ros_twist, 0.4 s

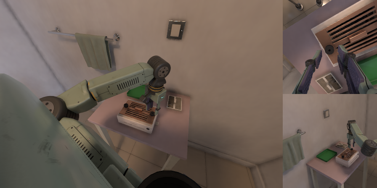R 531 214 125, 0 0 -100, 20 98 0, 39. Base. Camera 221 51 556, 58 45 -68, 62 -79 0

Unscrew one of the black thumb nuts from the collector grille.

twist: {linear: {x: -0.002, y: -0.001, z: -0.061}, angular: {x: 0.00, y: 0.00, z: 0.00}}
gripper: {position: 0.039}
cmd_vel: {linear: {x: 0.000, y: 0.000}, angular: {z: 0.000}}
